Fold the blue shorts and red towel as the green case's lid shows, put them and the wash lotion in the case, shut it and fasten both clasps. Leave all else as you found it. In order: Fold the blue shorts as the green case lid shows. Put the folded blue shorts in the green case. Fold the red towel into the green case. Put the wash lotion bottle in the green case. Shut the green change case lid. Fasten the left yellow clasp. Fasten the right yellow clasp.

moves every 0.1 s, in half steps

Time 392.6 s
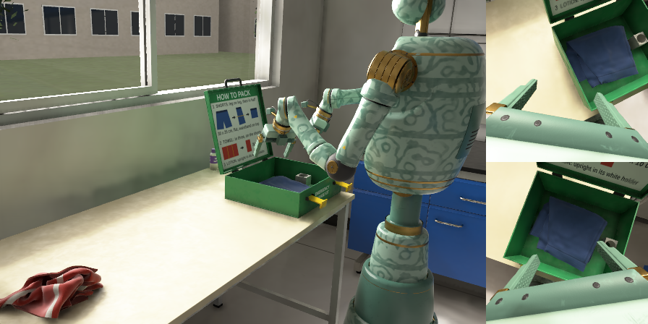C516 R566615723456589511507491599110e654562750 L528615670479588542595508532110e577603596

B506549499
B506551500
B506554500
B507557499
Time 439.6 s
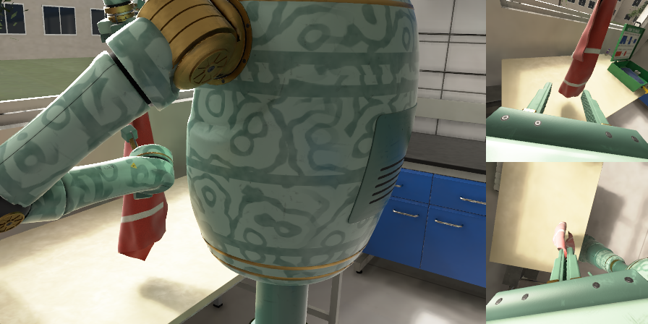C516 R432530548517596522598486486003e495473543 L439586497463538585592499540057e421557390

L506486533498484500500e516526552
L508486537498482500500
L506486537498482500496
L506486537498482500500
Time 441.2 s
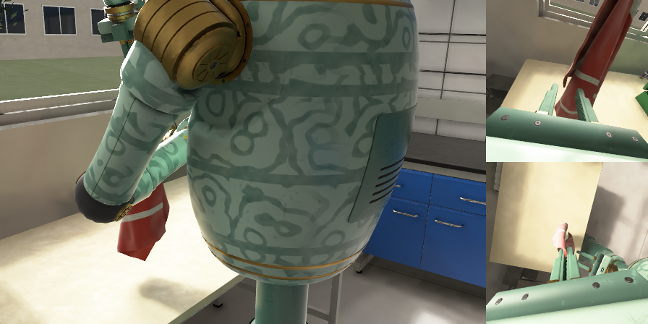C516 R432530548517596522598486486003e495473543 L439581528432540561567500574034e444570430

hold
hold
hold
hold
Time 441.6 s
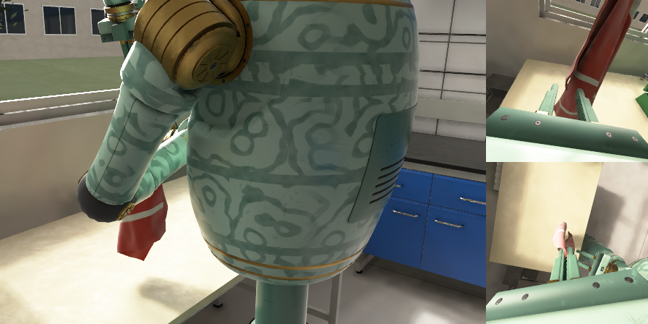C516 R432530548517596522598486486003e495473543 L439581528432540561566500575034e445570431

hold
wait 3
L494504503500500500492
L487508506500500500487
L483510510e487488506
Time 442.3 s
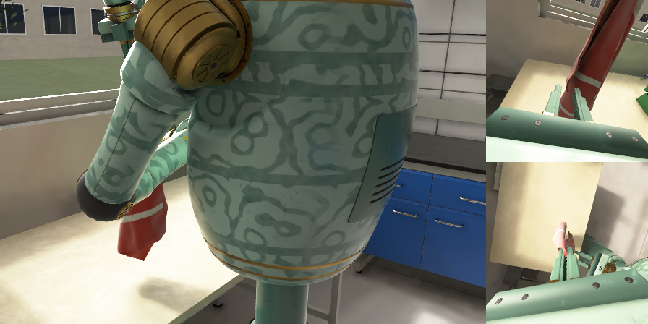C516 R432530548517596522598486486003e495473543 L437582529432540561566500575021e444569431

L482510512
L482510514
L482510514
L484510514
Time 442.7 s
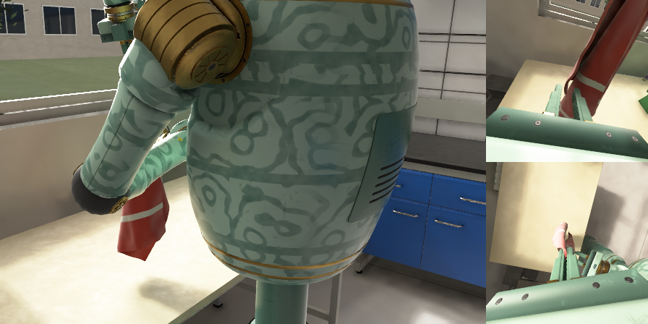C516 R432530548517596522598486486003e495473543 L433585532432540561566500575021e442567432

L484510514
L484508516
L484508516
L484510514
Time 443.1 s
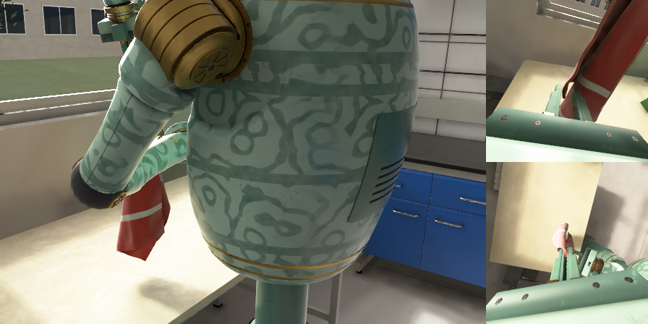C516 R432530548517596522598486486003e495473543 L430587535432540561566500575021e441565434

L484508512
L491504507
hold
hold
hold
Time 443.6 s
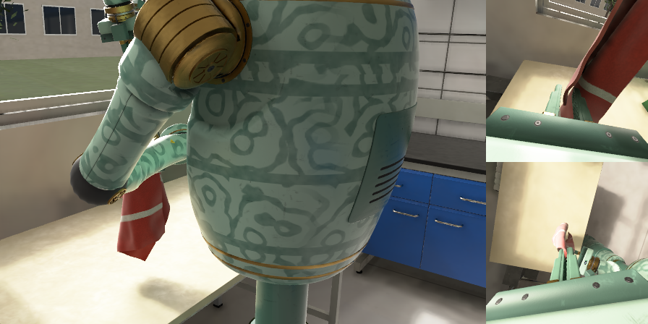C516 R432530548517596522598486486003e495473543 L427588537432540561566500575021e440564436

L502500500498500500489
L502500502498500500479
L502498502500500500500e496496503
Le494496501
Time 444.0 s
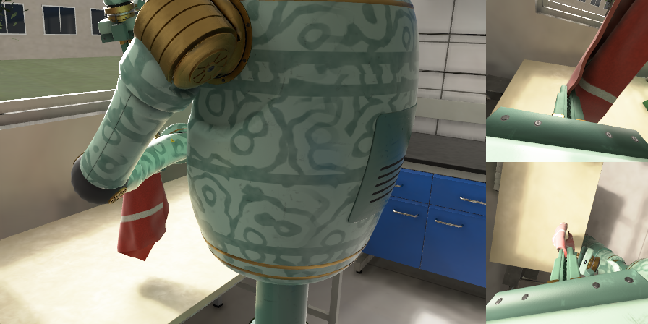C516 R432530548517596522598486486003e495473543 L427588537432541561567500575003e440564436

hold
hold
L500500498
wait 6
R502500500500496500500 L500496498500502500500
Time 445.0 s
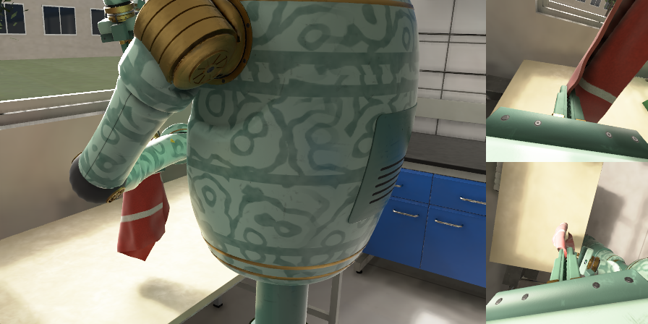C516 R432530548517596522598486486003e495473543 L427588537432541561567500575003e440564436

R502500500500490498500 L499494494498506502500
R504498500500484498500 L495494489496508501500
R506498501500480498500 L494492487494510501500
R506498501500478498500 L494490487494512501500
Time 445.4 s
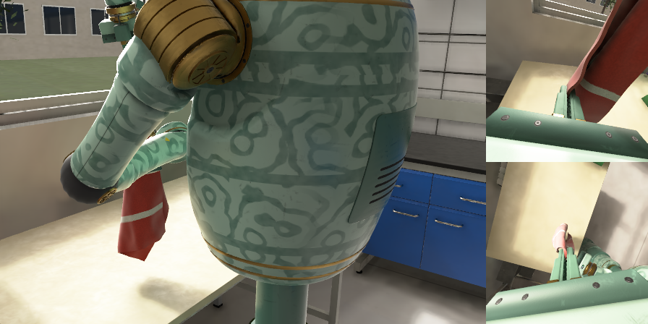C516 R433530548515596524599485496003e497473544 L426587535435542563570503571003e437563433

R506498501499478496500 L496492487494512501500
R506498503499476496500 L494492487494512501500
R506500503500476498500 L492490487494512503500
R506500503500476498500 L494490487494514503500
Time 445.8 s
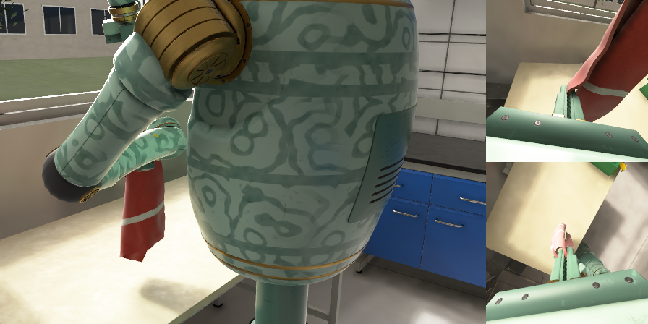C516 R434530549514596525598483511003e498474547 L425586533439544566576506565003e431561429

R506498501500476496500 L496492487494512501500
R506498501500478496500 L494492487494512501500
R506500501500478496500 L494492487494512501500e472478482
R506500503498476498500 L494492485494512501500
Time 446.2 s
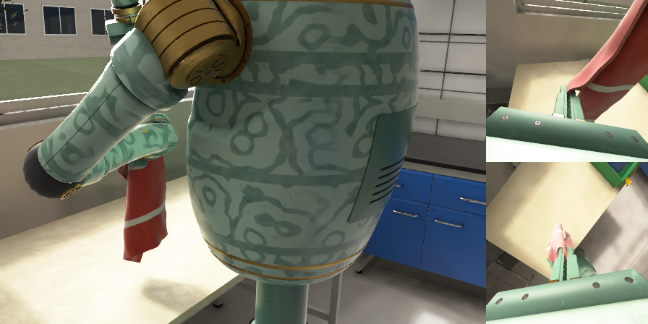C516 R435530549511595528593480529003e500474549 L424584530446546570582510557003e426557425

R506500501498476498500e510512517 L494490487494512501500
R506500503500478498500 L494492487494512501500
R506498501500478496500 L496492487494512501500
R506498501500476496500 L494490485494512503500
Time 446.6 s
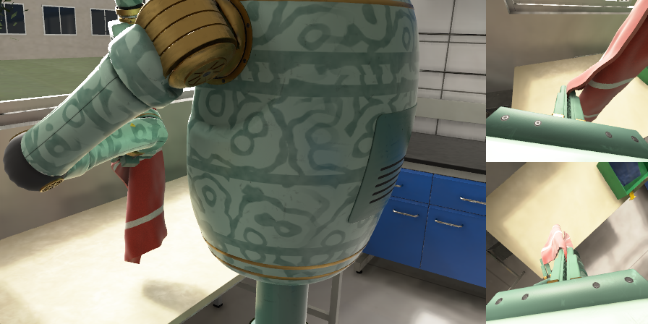C516 R436530550508595530587478545003e502476552 L422582527451549572586514549003e421553421

R506498501500476496500 L494488487493512505500
R506500503500478498500 L496486487491510505500
R506500503498478498500 L496484487491510505500
R506498503500476496500 L496484487491510505500
